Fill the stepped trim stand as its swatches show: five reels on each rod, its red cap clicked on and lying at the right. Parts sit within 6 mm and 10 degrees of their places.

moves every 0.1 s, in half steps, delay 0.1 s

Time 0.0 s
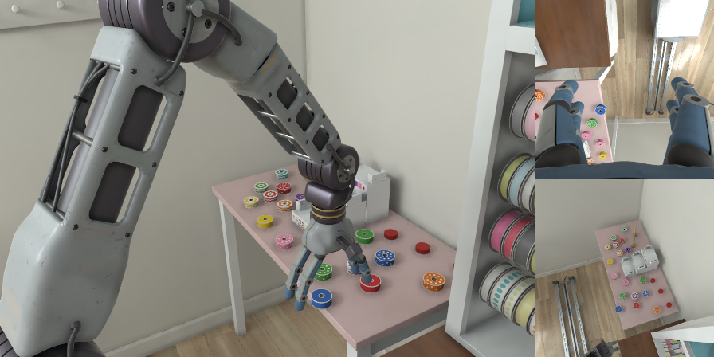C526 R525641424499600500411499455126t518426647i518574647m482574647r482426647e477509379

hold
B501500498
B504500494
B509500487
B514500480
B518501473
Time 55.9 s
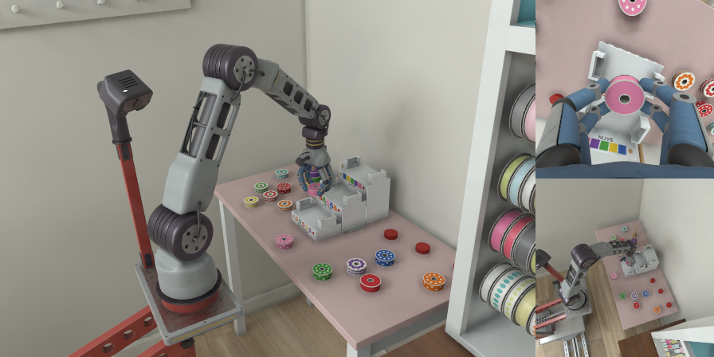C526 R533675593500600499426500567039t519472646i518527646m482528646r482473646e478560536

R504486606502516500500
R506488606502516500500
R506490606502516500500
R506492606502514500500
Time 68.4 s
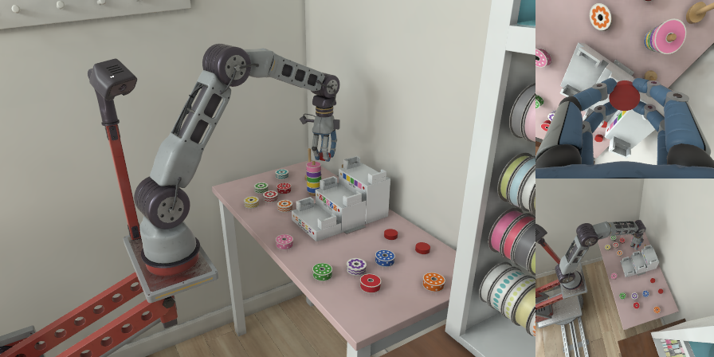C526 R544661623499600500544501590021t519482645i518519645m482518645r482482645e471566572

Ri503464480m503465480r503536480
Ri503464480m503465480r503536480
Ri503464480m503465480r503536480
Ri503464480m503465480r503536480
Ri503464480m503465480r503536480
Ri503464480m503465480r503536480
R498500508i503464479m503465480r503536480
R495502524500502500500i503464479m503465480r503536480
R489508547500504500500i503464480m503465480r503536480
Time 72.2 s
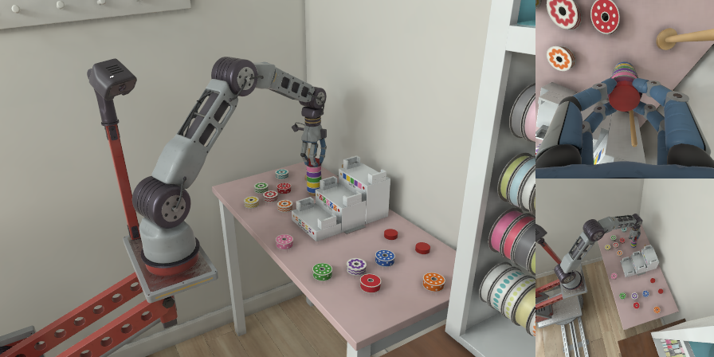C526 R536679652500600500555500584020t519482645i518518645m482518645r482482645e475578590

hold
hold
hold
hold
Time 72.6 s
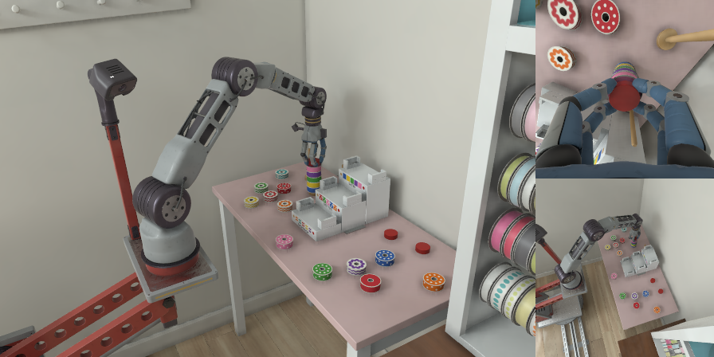C526 R536679652500600500555500584020t519482645i518518645m482518645r482482645e475578590

hold
R498498500t499522490i500467483m500467483r500533483
R498492498t499519491i500472486m500472486r500529486
Rt499516493i500475489m500475489r500525489
Rt498514494i500477490m500478490r500523490
Rt498513495i500479491m500480491r500521491
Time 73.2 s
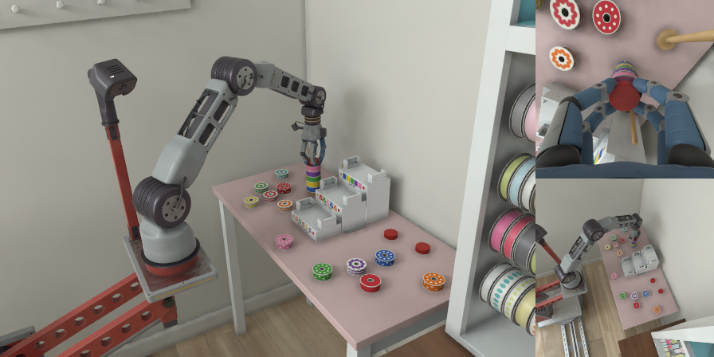C526 R536678651499600500555501584021t520482645i518519645m482518645r482481645e474578590

Rt498512495i500480492m500481492r500520492
Rt499512496i500482493m500482493r500520492
Rm500483493r500519492
Rt499509497i500487495m500487495r500514495
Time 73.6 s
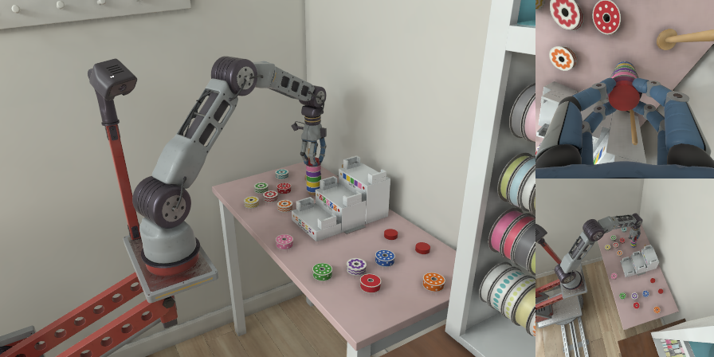C526 R536678651499600500555501584022t520481645i518519645m482518645r482481645e474578590

R500504502t499503499i500495499m500496499r500505499
R500508502t500500499i500501500m500501500r500501500
Rt500499500r500499500
hold
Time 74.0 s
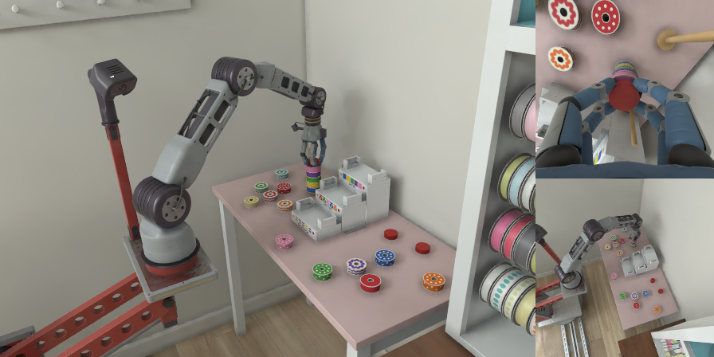C526 R536678652499600500555501584025t520480645i518520646m482519646r482479646e475578590

Rt500499500i500500499m500500499r500499500
Rt499497500i500502500m500502500r500498500
R500492500496500496500t499492500i500507500m500509500r500493500
R498484502493502490500t498487500i500513501m500515501r500488500
R494480504489504483500t499486500i500515501m500516501r500486500
R494486504483506475500t499488501i500514501m500514501r500487501
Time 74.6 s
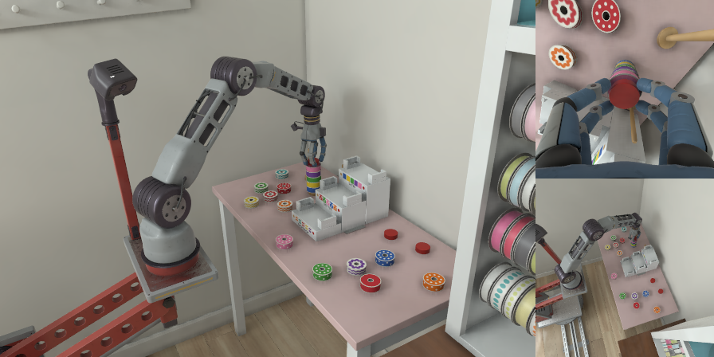C526 R536677652502600497555501584040t519471646i518527646m482527646r482473646e473577590

R492492506478506471500t500489501i500512501m500511501r500488501
R492498508478506469500t500490500i500511500m500511500r500489500
R490502509478506469500t500493500
R490506509478504469500
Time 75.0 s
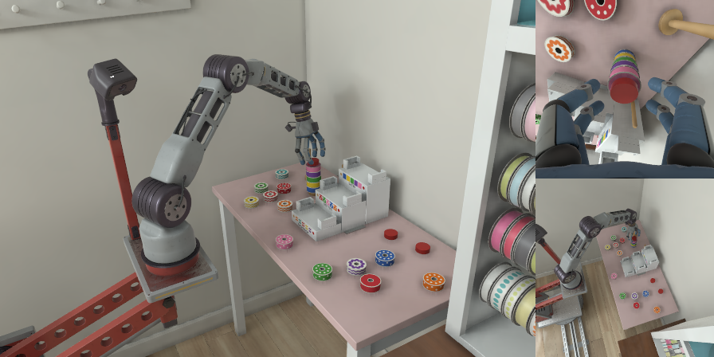C526 R535675652521596483559501581070t518456647i518543647m482542647r482458647e467577595

R490510509476504471500
R492514506476506471500
R492518506476506469500
R492522506476506469500
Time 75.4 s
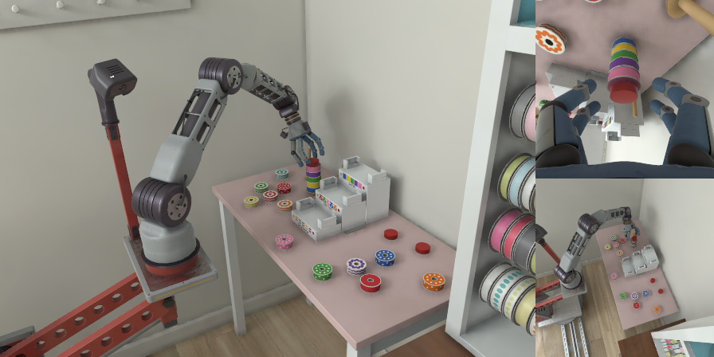C526 R533677653542584465562501578078t518453647i518547646m482547646r482453646e462582605

R494526508476506471500
R496530506476506471500
R496536504476506471500
R494542504476504471500
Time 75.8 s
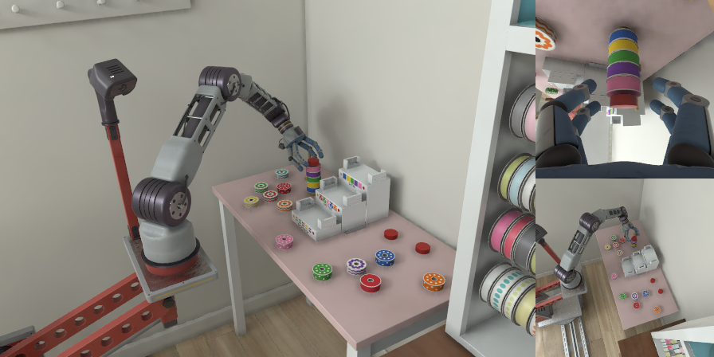C526 R533681654555569452565501576078t518453647i518547646m482547646r482453646e461590612

R498548502477504473500
R500550500479504477500
R502542500485504483500
R500528500489502489500
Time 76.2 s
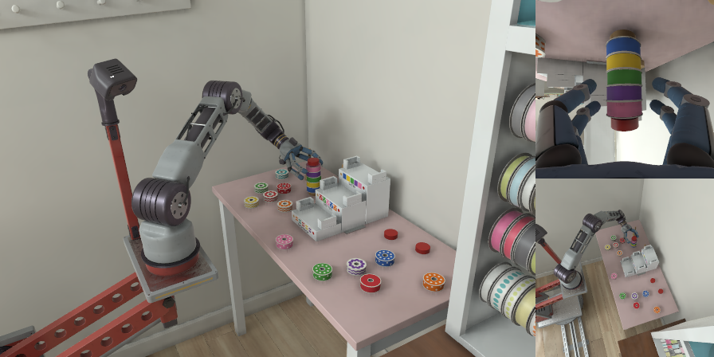C526 R533691654565546439568501573078t518453647i518547646m482547646r482453646e460607623

R500514498
hold
hold
hold
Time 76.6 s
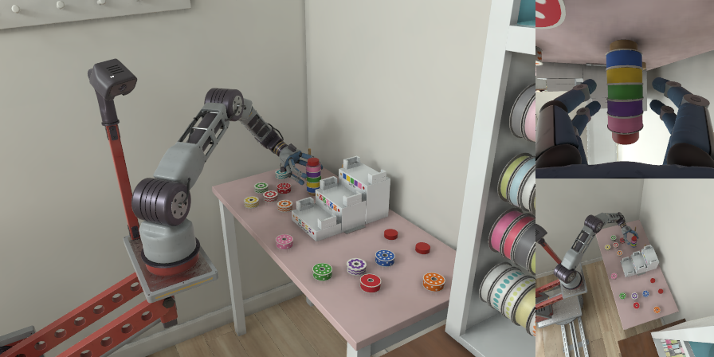C526 R533694654566542438569501573078t518453647i518547646m482547646r482453646e461609624

R504502498t500502500i500498500m500498500r500502500
R510506493t500506500i500494500m500494500r500506500
R510506493t500509500i500491500m500491500r500509500
R506504496t500511500i500489500m500489500r500511500
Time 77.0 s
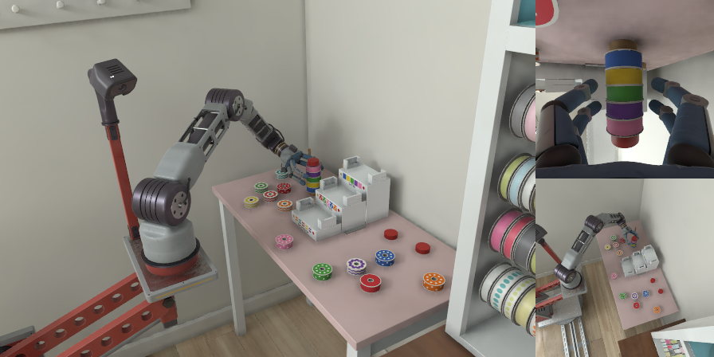C526 R534694653566542438569501573068t518458647i518542646m482542646r482458646e462610624

R502502498t500511500i500488500m500488500r500512500
Rt500511500i500488500m500488500r500512500
Ri500492500m500492500r500508500
Rt500504499i500493499m500493499r500507499
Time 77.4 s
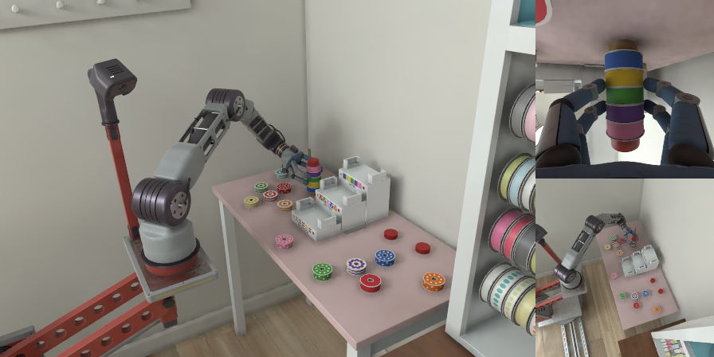C526 R534695653566542438569501573050t518467647i518533647m482534647r482467647e462610624

Rt500511496i500483495m500482495r500517495
R500496500t500518494i500473491m500472491r500527491
R500480500i500474492m500473492
R500462500502500500500
R502440498512500505500r500525493
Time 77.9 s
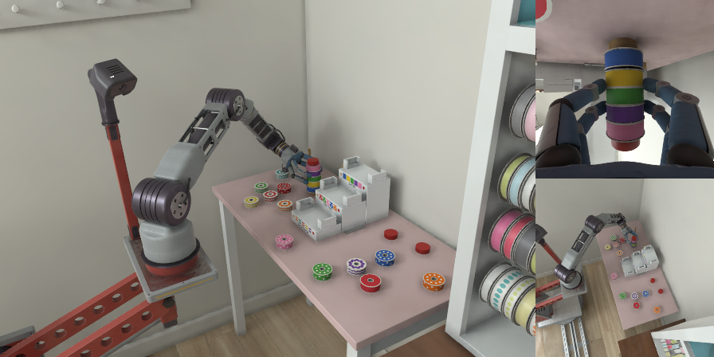C526 R534692653566542438569501573047t518469646i518532646m482532646r482468646e461607623

R506426494523498511500
R511420487531496514500
R517430483533496514500
R523438479535496514500
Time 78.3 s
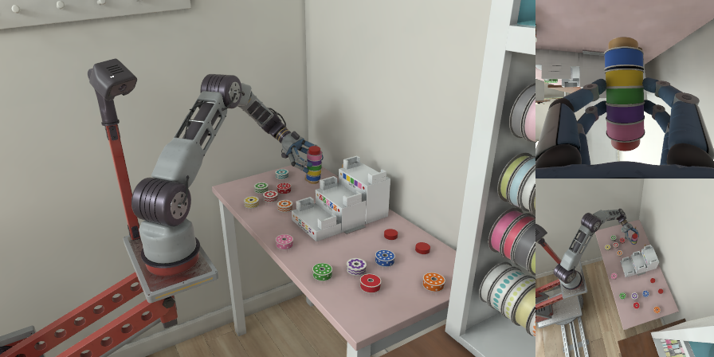C526 R536678651563557447567493574047t519469646i518532646m482532646r482468646e460588611

R527446477535496516500
R529452472533496516500
R530456470533496516500
R532460468533496516500
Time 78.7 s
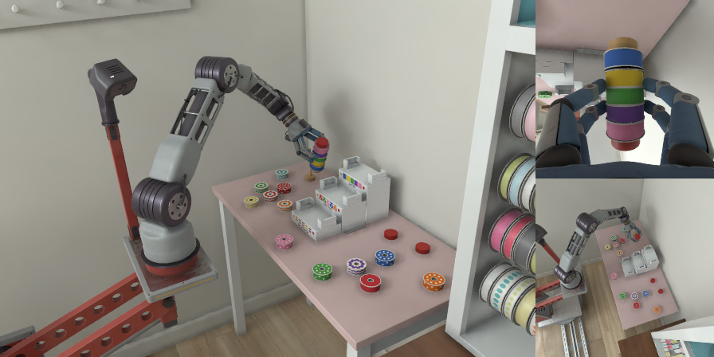C526 R541669647558573463567484573047t519469646i518532646m482532646r482468646e460577600

R534464466535498516500
R534468466535498516500
R534468466535496514500
R534472466533496514500
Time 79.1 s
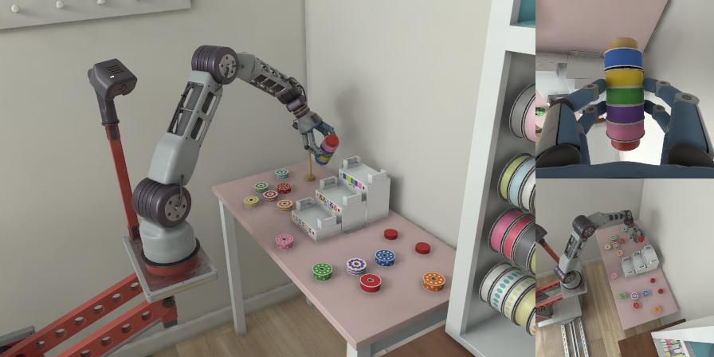C526 R548661641548587487568473568047t519469646i518532646m482532646r482468646e462565582

R536474464533496516500
R536478464535496516500
R538478462535496514500
R538482460533496514500
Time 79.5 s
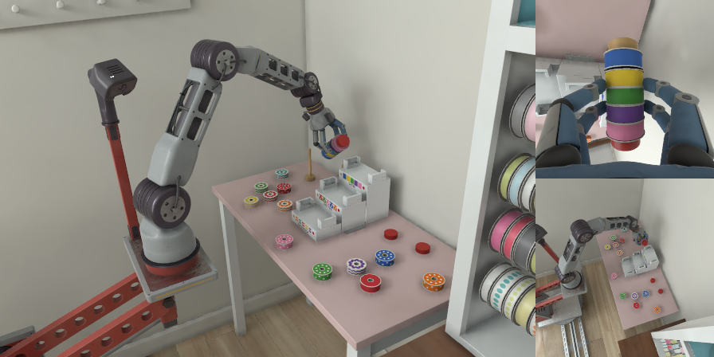C526 R554657635539592507569465563047t519469646i518532646m482532646r482468646e464562573

R540484458535496516500
R542488456535496516500
R544492454535496516500
R545498451535496514500
